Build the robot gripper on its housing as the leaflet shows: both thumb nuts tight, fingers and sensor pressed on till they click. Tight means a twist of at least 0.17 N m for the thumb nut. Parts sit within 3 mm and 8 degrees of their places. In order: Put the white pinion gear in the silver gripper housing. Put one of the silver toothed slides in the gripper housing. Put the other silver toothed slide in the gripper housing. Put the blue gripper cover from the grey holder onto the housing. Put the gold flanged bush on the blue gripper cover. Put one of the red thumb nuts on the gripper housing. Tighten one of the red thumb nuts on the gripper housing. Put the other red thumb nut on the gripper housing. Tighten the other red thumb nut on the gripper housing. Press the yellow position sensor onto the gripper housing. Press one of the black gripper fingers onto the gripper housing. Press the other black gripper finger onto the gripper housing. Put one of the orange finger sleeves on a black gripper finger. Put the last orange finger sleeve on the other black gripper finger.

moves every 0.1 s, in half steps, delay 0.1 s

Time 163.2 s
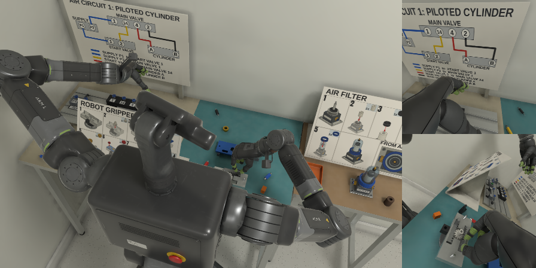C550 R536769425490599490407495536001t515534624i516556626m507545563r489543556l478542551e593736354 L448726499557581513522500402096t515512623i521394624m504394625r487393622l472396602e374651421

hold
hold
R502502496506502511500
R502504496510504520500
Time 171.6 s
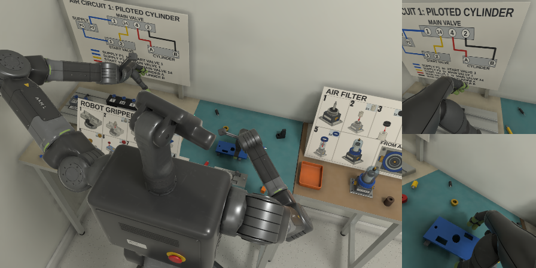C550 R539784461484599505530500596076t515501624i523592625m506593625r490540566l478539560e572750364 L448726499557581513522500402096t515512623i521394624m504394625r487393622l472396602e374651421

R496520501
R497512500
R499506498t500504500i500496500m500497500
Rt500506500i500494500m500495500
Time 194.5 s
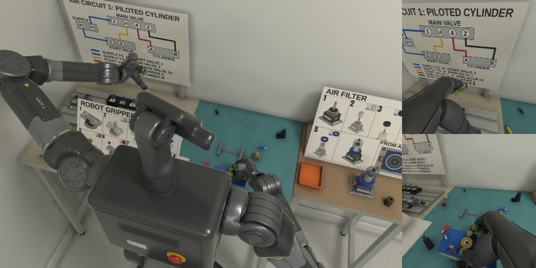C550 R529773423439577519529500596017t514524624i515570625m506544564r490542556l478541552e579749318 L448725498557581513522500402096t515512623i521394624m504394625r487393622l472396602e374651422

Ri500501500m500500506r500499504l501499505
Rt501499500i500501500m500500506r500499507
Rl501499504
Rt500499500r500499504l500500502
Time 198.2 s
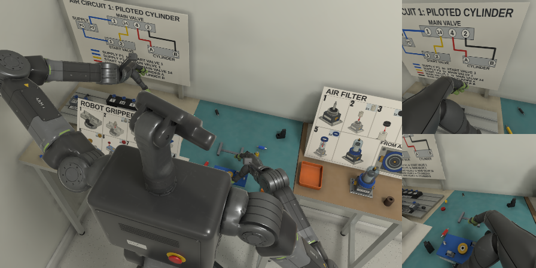C550 R531763424438576518527500596085t515498624i524596627m506600625r490540566l479539560e585745320 L448725498557581513522500402096t515512623i521394624m504394625r487393622l472396602e374651421

R469490558500486500500t500513500i500493499m500488500
R454504589500478497500t500513500i500492499m500488500
R445518606498472494500t500514500i500489500m500488500
R441528619498468487500t500514500i500489500m500488500
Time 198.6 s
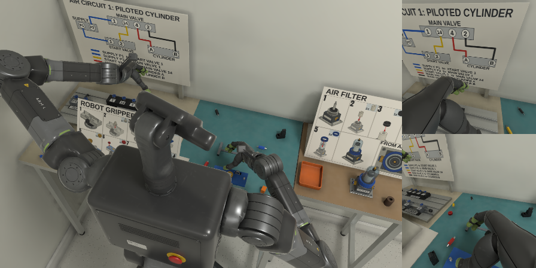C550 R523764439437578508513500599059t515512624i524586625m506586625r490540566l479539560e581750342 L448725498557581513522500402096t515512623i521394624m504394625r487393622l472396602e374651421

R443530618499468478500t500510500i500488500m500488500
R443530618500468470500t500502500i500488500m500488500
R443530615502470463500t500501500i500495500m500495500
R445528611505470456500t500498500m499500500
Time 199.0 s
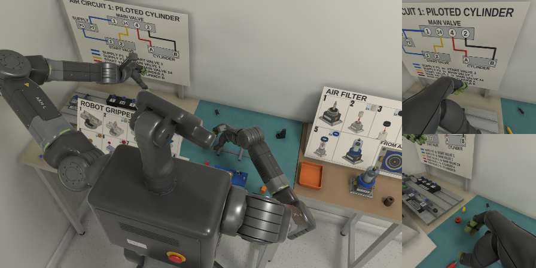C550 R511771462453588495490500600037t515520624i524573626m506573625r490540566l479539560e571746372 L448726499557581513522500402096t515512623i521394624m504394625r487393622l472396602e374651422

R444524602508470451500t500505499i500498499m500499499r500501499l500500499
R442514583511472454500t500501500i500497500m500497500r500500501l501500500
R442506559512478459500t500501500i500499500m500499500
R451508532510482467500t501505500i500497500m500497500r500500499l500500499
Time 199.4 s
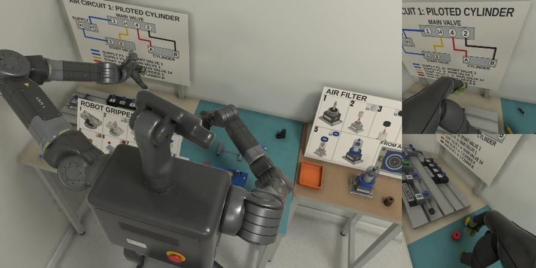C550 R498775481486599495469500595034t515522624i524571625m506572625r491540566l479539560e556737393 L447726499557581513522500402096t515512623i521394624m504394625r487393622l472396602e374651421

R464514512509488476500t500501500i500499500m500499500r499500500l499500500
R481522502508490481500t501505499i500497499m500497499r500501499l500500499
R489522498506492485500t500498500i500501500m500501500r500500501l500500501
R498516497504494492500
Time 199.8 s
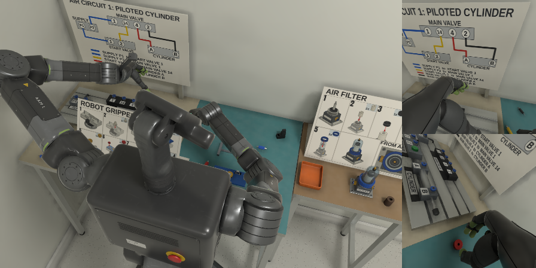C550 R494779482498600499463500593028t515526624i524569625m506570625r490540565l479539559e551735396 L448726499557581513522500402096t515512623i521394624m504394625r487393622l472396602e374651421

R500506497502498496500
hold
R500496497
R500496497
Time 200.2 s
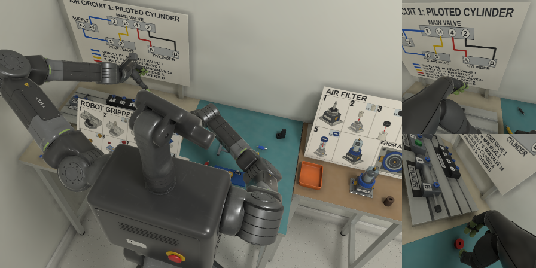C550 R494780482500600500462500593032t515523624i524571625m506571625r490540566l478539560e550735396 L448726499557581513522500402096t515512623i521394624m504394625r487393622l472396602e374651421

hold
hold
R502498496
hold
hold
R500498497
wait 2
R499508498
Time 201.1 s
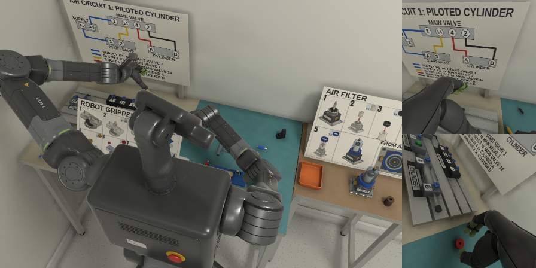C550 R494780481500600500462500593033t515523624i524571625m506571625r490540566l478539560e550736395 L448726499557581513522500402096t515512623i521394624m504394625r487393622l472396602e374651421

R499518498
R500526500
R498528501
R498526501
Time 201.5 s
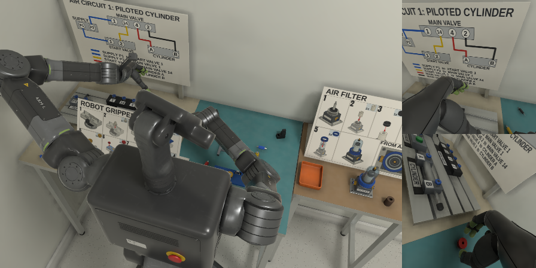C550 R494785482500600500462500593033t515523624i524571625m506571625r490540566l478539560e549737395 L448726499557581513522500402096t515512623i521394624m504394625r487393622l472396602e374651421

R499520498
R502512499
R502506499t500502500i500498500m500498500
Rt500504500i500496500m500496500
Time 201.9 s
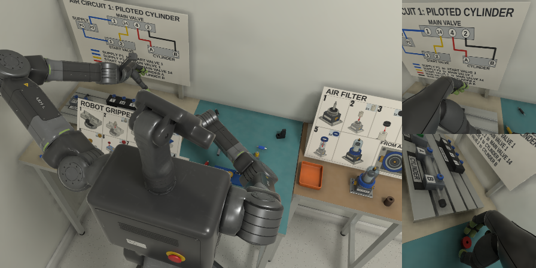C550 R494789482500600500462500593032t515523624i524570625m506571625r490540566l478539560e547737395 L448726499557581513522500402096t515512623i521394624m504394625r487393622l472396602e374651421

R500498497i500496500
Rt500504500i500496500m500496500
Rt500503500i500496500m500496500
Rt500503500i500496500m500496500
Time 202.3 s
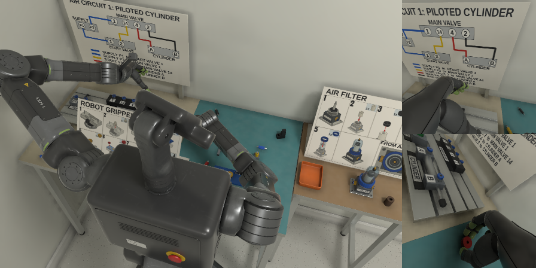C550 R494789482500600500462500593022t515528624i524565625m506566625r490540566l478539560e547737395 L448726499557581513522500402096t515512623i521394624m504394625r487393622l472396602e374651421

Rt500503500i500495500m500496500
Rt500499500i500495500m500501500
Ri500495500
Rt500503499i500499499m500498499
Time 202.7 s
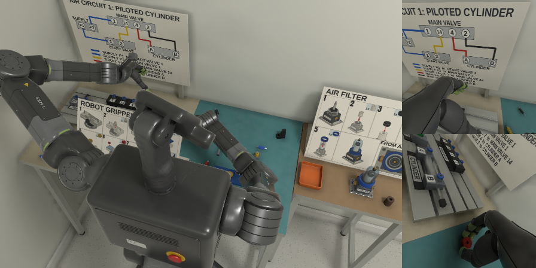C550 R494789482500600500462500593020t515527624i524560626m506565625r490540566l478539560e547737395 L448726499557581513522500402096t515512623i521394624m504394625r487393622l472396602e374651421

Rt501510498i499499499m500495499r500500498l501500498
Rt501509498m500496499r500500497
Rt500506499l501500497
R500494497t500506499i500497499r500500497
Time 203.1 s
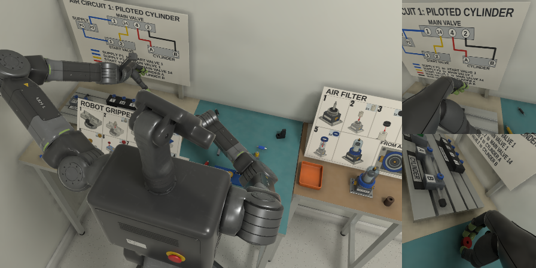C550 R494789482500600500462500593018t515529624i523561625m506564625r490540563l479539557e547737395 L448726499557581513522500402096t515512623i521394624m504394625r487393622l472396602e374651421

R502488499t500507499i500496499m500496499r500500497l500500498
R502480499t500508498r500500497l500500498
R502476499m500495499r500500497l500500498
R500474497t501509498m500495498r500500497l501501498
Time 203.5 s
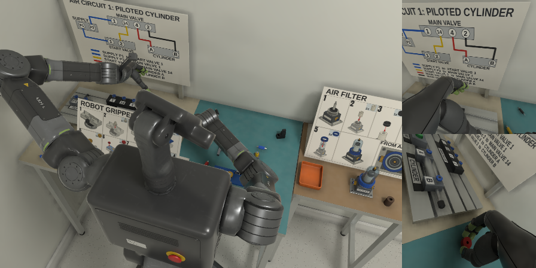C550 R494786482500600500462500593017t515530624i524561625m506564625r491540560l479539555e548737395 L448726499557581513522500402096t515512623i521394624m504394625r487393622l472396602e374651421

R500474497i499496499l500501498
Rr500501498l500501498
R500492497l500501498
hold
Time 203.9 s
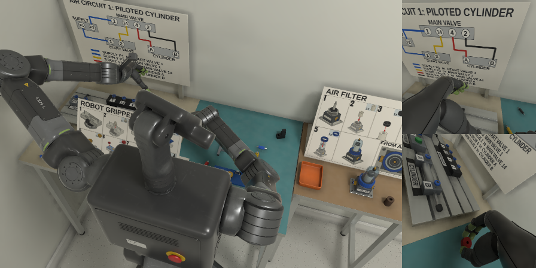C550 R494783482500600500462500593017t516530624i524561625m506563625r491541557l479541552e549736395 L448726499557581513522500402096t515512623i521394624m504394625r487393622l472396602e374651421

Rt500510497r499501499l500501499
Rm500495498
Rr499501499e509488508
Ri499495499m499494498r500501499e520474517
R503496500r500502499e528462521
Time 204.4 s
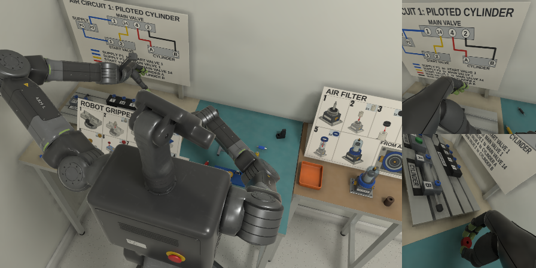C550 R493783482500600500462500593017t515530624i524561625m506564625r490542556l478542551e551734397 L448726499557581513522500402096t515512623i521394624m504394625r487393622l472396602e374651421

Rt501511497i499495498e527458522
Re524456522
Re522452523
Re518452524
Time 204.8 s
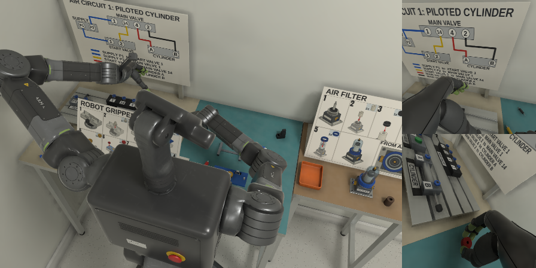C550 R494783482500600500462500593017t516530624i524561625m506563625r490543556l478542551e556725402 L448726499557581513522500402096t515512623i521394624m504394625r487393622l472396602e374651421

Re514454522
hold
hold
hold
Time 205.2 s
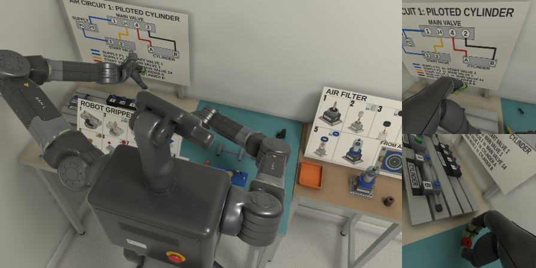C550 R494783482500600500462500593017t516530624i524561625m506563625r490543556l478542551e558719404 L448726499557581513522500402096t515512623i521394624m504394625r487393622l472396602e374651421

R505486496500494503500
R511476494500484503500e518480501
R528466487500472503500
R546464475498462504500
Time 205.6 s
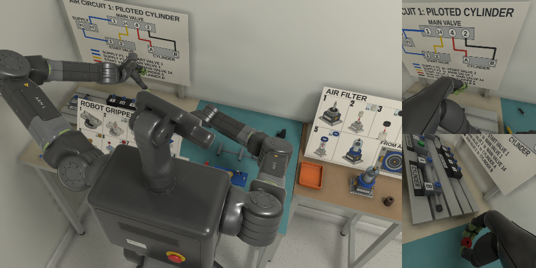C550 R496779481499600500453500588017t516530624i524561625m506563625r490543556l478542551e562716404 L448725499557581513522500402096t515512623i521394624m504394625r487393622l472396602e374651421

R563468458496452505500
R572472443496444505500
R567476430496440505500
R560474420495436504500
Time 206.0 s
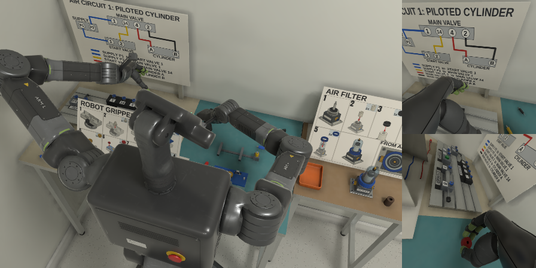C550 R509774471497600497424500565017t516530624i524561625m506563625r490543556l478542551e577713398 L448726499557581513522500402096t515512623i521394624m504394625r487393622l472396602e374651421

R551474412497434502500
R546474408497434502500
R544476405497434502500
R545474406497434500500t500511497m500494497e537486470
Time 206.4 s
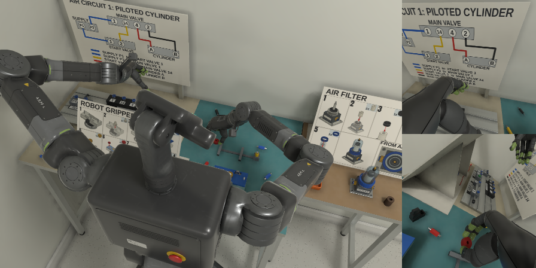C550 R518769456498600494405499531017t516530624i524561625m506563625r490543556l478542551e587713389 L448726499557581513522500402096t515512623i521394624m504394625r487393622l472396602e374651421

R546474408500434500500e534482472
R548474407502434499500
R547478410503434500500
R551482412503434500500
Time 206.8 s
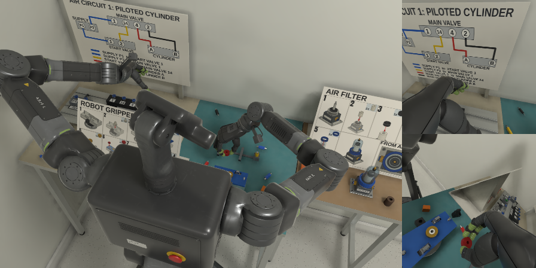C550 R528764438500600496401500486017t515530624i524561625m506563625r490543556l478542551e595709383 L448726499557581513522500402096t515512623i521394624m504394625r487393622l472396602e374651421

R554490415503436500500
R551498422503440500500
R540514440501450502500
R527524460501462502500
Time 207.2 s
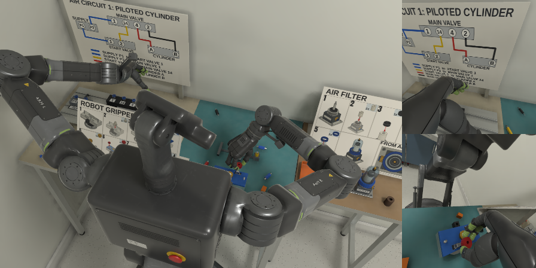C550 R539764422500600500418500442017t515530624i524561625m506563625r490543556l478542551e600708377 L448726498557581513522500402096t515512623i521394624m504394625r487393622l472396602e374651421

R513528478500474500500
R506522488500482500500e496500508
R501512494500490500500e496498508
hold
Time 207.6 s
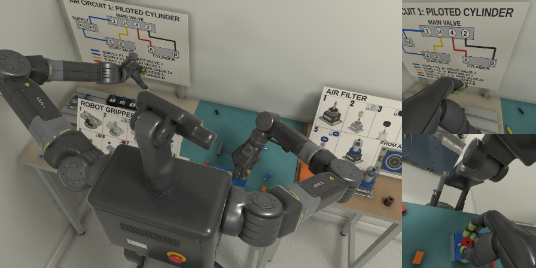C550 R541768419500600500427500432017t515530624i524561625m506563625r490543556l478542551e599709377 L448726499557581513522500402096t515512623i521394624m504394625r487393622l472396602e374651422

hold
hold
hold
R502502499
R502504499
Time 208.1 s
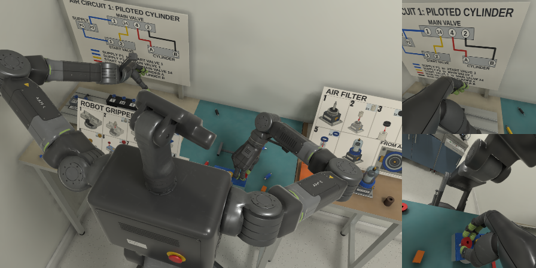C550 R541769419500600500427500431017t515530624i524561625m506563625r490543556l478542551e599709377 L448726499557581513522500402096t515512623i521394624m504394625r487393622l472396602e374651422

R500508497
R500508497
R500510497
R502512496
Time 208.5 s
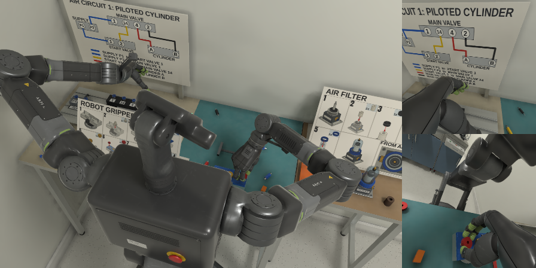C550 R541770419500600500427500431017t515530624i524560625m506563624r490543556l478542551e599710377 L448726499557581513522500402096t515512623i521394624m504394625r487393622l472396602e374651422

R502512496
R503512498
hold
hold
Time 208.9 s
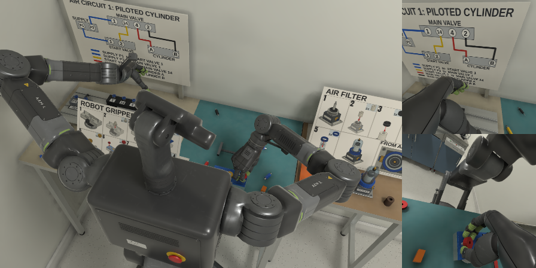C550 R542772419500600500427500431017t515530624i524560625m506563624r490543556l478542551e599711377 L448726499557581513522500402096t515512623i521394624m504394625r487393622l472396602e374651422

hold
hold
R498500497500528500500
R498500497500558500500
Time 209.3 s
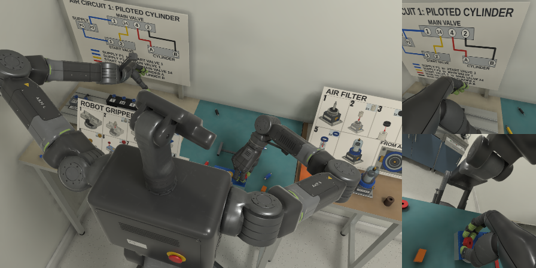C550 R542772419500600500423500436017t515530624i524560625m506563624r490543556l478542551e599711375 L448726499557581513522500402096t515512623i521394624m504394625r487393622l472396602e374651422

R500500497500588500500
R499502498501608502500e541492414
R499500498501614502500
R499500498501614502500
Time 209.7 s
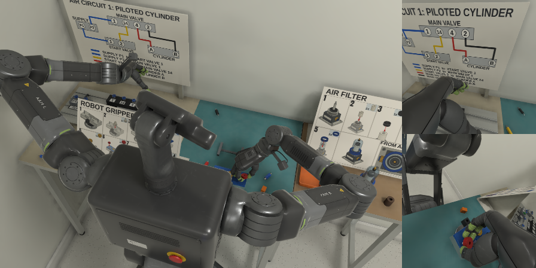C550 R541772419500600500400500499016t516530624i524560625m506563624r490543556l478542551e607710360 L448725498557581513522500402096t515512623i521394624m504394625r487393622l472396602e374651421

R500500500500604500500t499511497i499497500
R500500500501592502500
R500500500501584502500
R500500500500582500500
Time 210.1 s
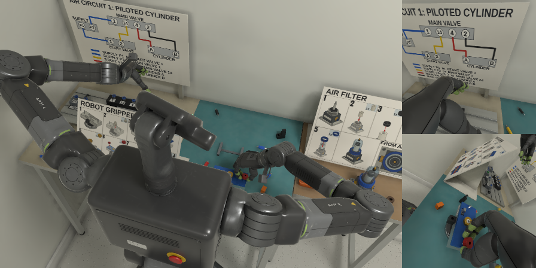C550 R541772419500600500421500562016t515530624i523560626m506563624r490543556l478542551e611708348 L448725498557581513522500402096t515512623i521394624m504394625r487393622l472396602e374651421

R498500501500582500500
R500500500500584500500
R501500502502592499500
R501500502502604499500
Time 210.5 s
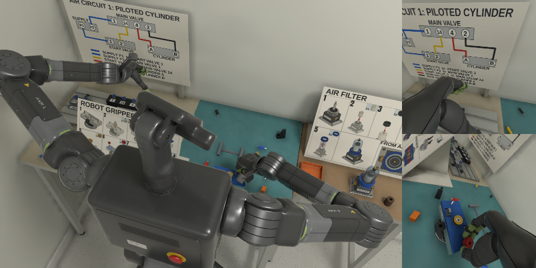C550 R541772419500600499470501595017t515530624i523560626m506563624r490543556l478542551e609715345 L448725498557581513522500402096t515512623i521394624m504394625r487393622l472396602e374651421

R502500503502612499500
R502500503500618500500
R504500502499620498500
R503500500499616498500e409582575
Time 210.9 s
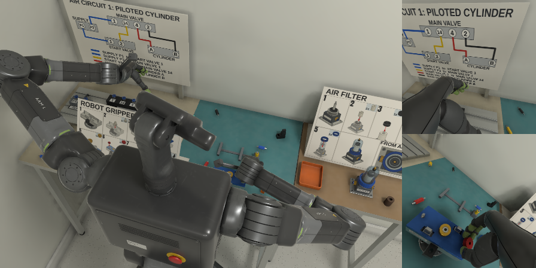C550 R541772420499600501548500588017t515529624i523560626m506563624r490543556l478542551e595734354 L448725498557581513522500402096t515512623i521394624m504394625r487393622l472396602e374651421

R500500500499590498500i500497498m501495499e456508595
R500498500499558498500e509428613
R504498499496538498500e526394608
R506500498496534498500e511406589
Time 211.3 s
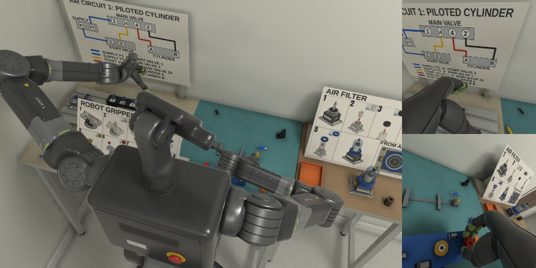C550 R541772420499600501583500555017t513530624i524560625m507564625r490543556l478542551e592727373 L448726499557581513522500402096t515512623i521394624m504394625r487393622l472396602e374651421

R506498498497526500500e503436558
hold
hold
hold
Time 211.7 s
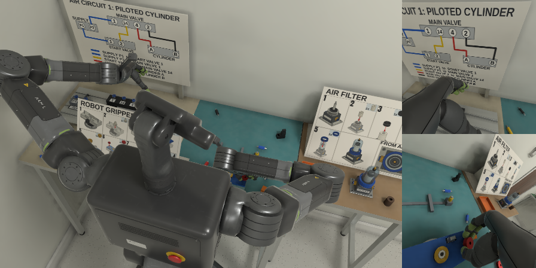C550 R541772420499600501589500545017t514530624i524560625m507564625r490543556l478542551e592719380 L447726499557581513522500402096t515512623i521394624m504394625r487393622l472396602e374651421

Rt502511497m499493498
R503500498499500498500t501508499i499498500m499496499
R502498496t500502500i500499500m500499500e499494506
Rt499500500i500501500m501501500e502486509
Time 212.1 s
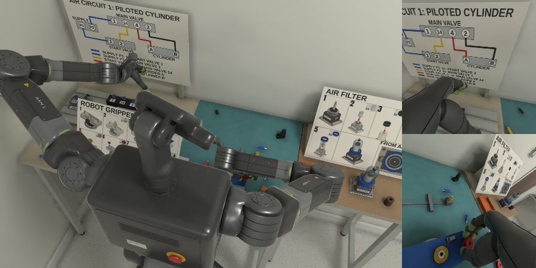C550 R541772420500600500589500545018t515529625i524560625m506563625r490543556l478542551e592718381 L447726499557581513522500402096t515512623i521394624m504394625r487393622l472396602e374651421

R502496496t499499500i500502500m501502500
R502492496500492500500t499498500i500502500m500503500e506480505
R500488497500466500500i500503500m500503500e522468493
R502486499500438500500t500497500i500503500m500503500e539454476
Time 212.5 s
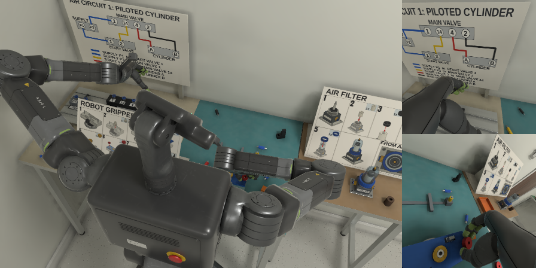C550 R542771420500600500585500553023t514527625i524563625m507566625r490543556l478542551e594714381 L448726499557581513522500402096t515512623i521394624m504394625r487393622l472396602e374651422

R500488497498410501500i500504500r500499502l500499501e559442448
R502490496498390501500i500504500r500500504l500500503e567440420
R502494496501382502500i500503500m499501500r500499504l500499504e564440402
R502496496501382502500t501500500r500498506
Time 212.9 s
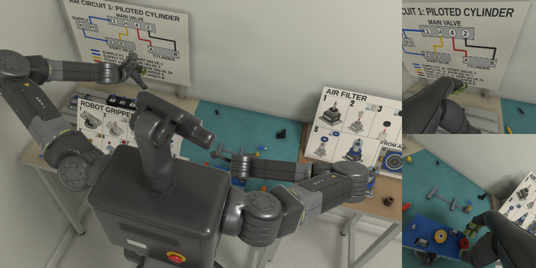C550 R542770420500600499529501596028t514525625i524567625m507568625r490542559l478541554e606702368 L448726499557581513522500402096t515512623i521394624m504394625r487393622l472396602e374651421

R500496497501382502500r500498505l501497504e540434420
R499498498501390502500r500500503l501498503
R500498500502404503500i500501501r500500502l501499503e511434482
R500498500501420504500r500500502
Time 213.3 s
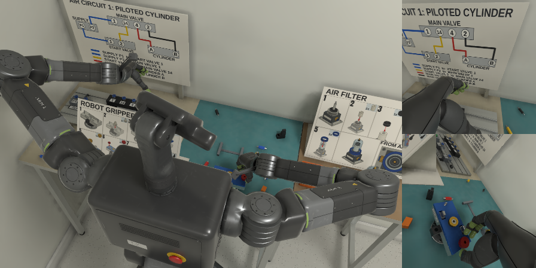C550 R541770419501600499455501589029t515525625i524568625m506569625r490541564l479539558e612690358 L448725498557581513522500402096t515512623i521394624m504394625r487393622l472396602e374651422

R498496501500426503500
R498496501501442502500l500500501
R501496502501456502500e475428554
R504498499500466500500e478448541
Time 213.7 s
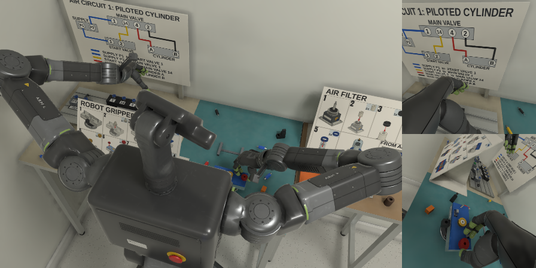C550 R541769419500600500422500562029t515525625i524569626m506569625r490541566l479539559e609674366 L448726499557581513522500402096t515512623i521394624m504394625r487393622l472396602e374651422

R504498502502468499500
R500498500500466500500
R499500496498464501500e514554479
R500498497500464500500e514554479
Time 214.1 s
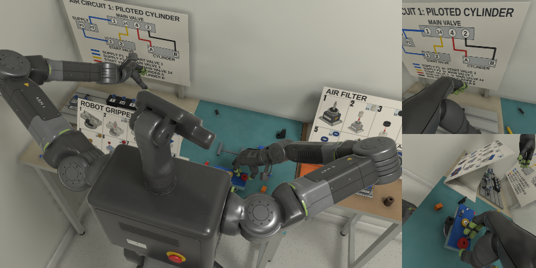C550 R541769420500600500409500542029t515525625i524569626m506569625r490541566l479539560e609677367 L448726499557581513522500402096t515512623i521394624m504394625r487393622l472396602e374651422

R500498497500444500500e504564495
R500498497500418500500
R500500497500400500500
R497500500501388502500e463520575
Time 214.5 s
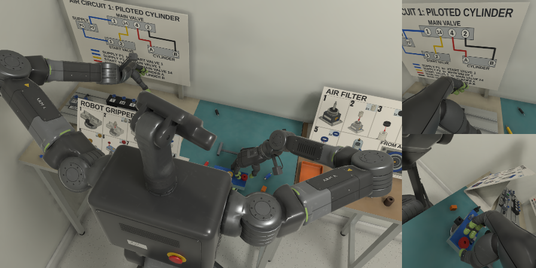C550 R542769419500600500400500492029t515525625i524569626m506569625r490541566l479539560e608687370 L448725498557581513522500402096t515512623i521394624m504394625r487393622l472396602e374651421

R497506500500392500500
R499512498500408500500
R500516497499438498500
R502510496499470498500
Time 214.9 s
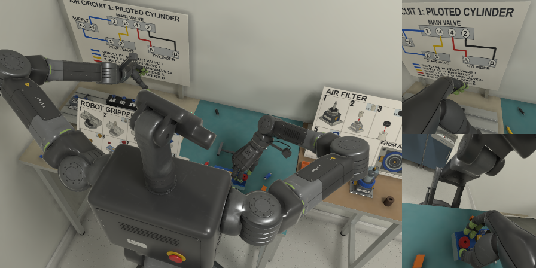C550 R541771420499600500425499434029t515525625i524569626m506569625r490541566l479539560e599691384 L448726499557581513522500402096t515512623i521394624m504394625r487393622l472396602e374651421

Rt500506500i500493500m500495500
hold
Rt500506500i500492499m500495500
Rt500500499i500492499m500495500
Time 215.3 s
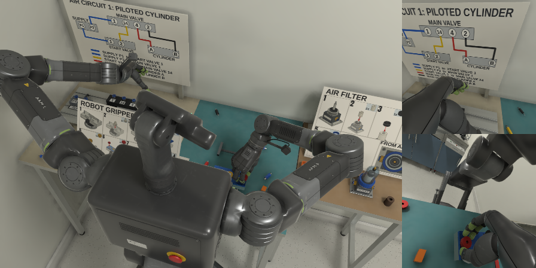C550 R542772419500600499427499431020t515528625i524563626m506564625r490541566l479539560e598691385 L448726499557581513522500402096t515512623i521394624m504394625r487393622l472396602e374651421

Ri500498499m500495500
Rt500506499i499497499m500499499
Rt501512497i499496498m500498498r500500498l500501499
Rt501516496i499494498m500497497r500500497l501500497
